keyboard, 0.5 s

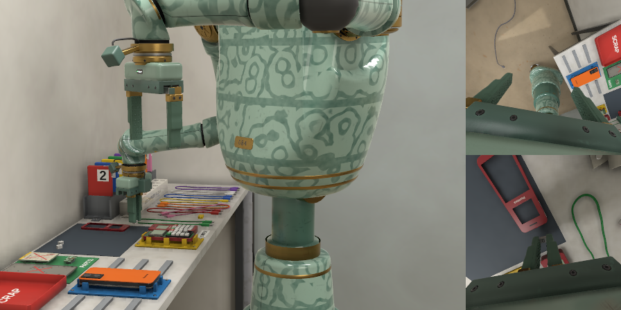R -276 468 1800, -1 100 0, 44 0 90, 13. L -131 143 1082, 0 100 0, -61 0 79, 110. Base. Camera 503, 0 16 99, 100 0 0

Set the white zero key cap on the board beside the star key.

R> d67 r25 s60 q7 x4
